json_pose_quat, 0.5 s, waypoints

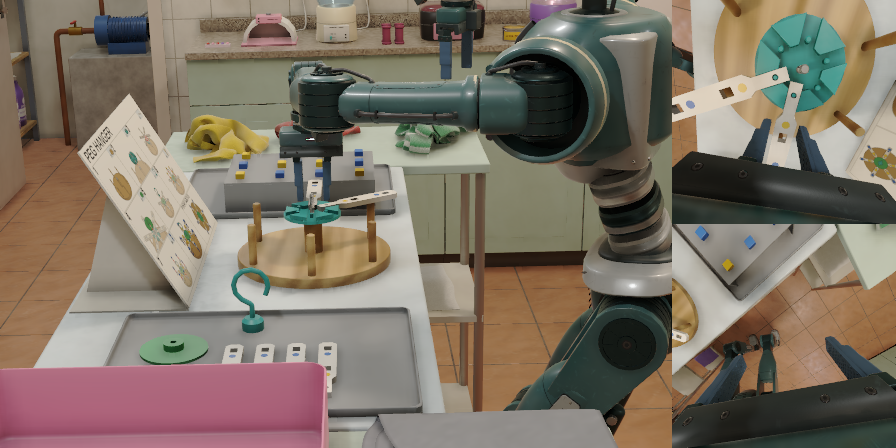R 364 -313 275, 0 0 -100, 0 -100 0, 110. L 512 38 102, -1 1 -100, 91 41 0, 36. Base. Camera -362 1761 697, 41 -85 -32, -90 -43 -3
{"right": {"position": [0.364, -0.313, 0.275], "rotation": [0.000, -1.000, 0.000, 0.000], "gripper": 0.110}, "left": {"position": [0.512, 0.038, 0.102], "rotation": [0.004, -0.542, -0.841, 0.000], "gripper": 0.036}, "base": [0.000, 0.000, 0.000]}

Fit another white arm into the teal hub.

{"left": {"position": [0.509, 0.045, 0.142], "rotation": [0.005, -0.542, -0.841, -0.001]}}
